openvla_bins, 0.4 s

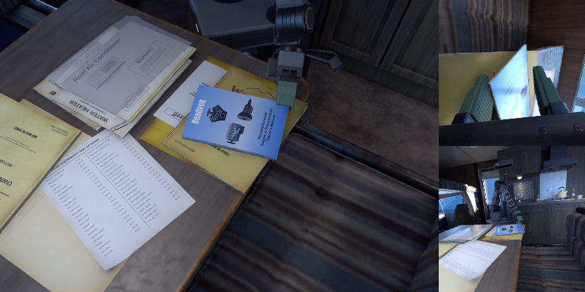R 145 -97 877, -13 99 -3, -8 -4 -100, 53. Camera 734, 0 -55 -84

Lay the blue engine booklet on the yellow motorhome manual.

131 111 133 150 128 127 142
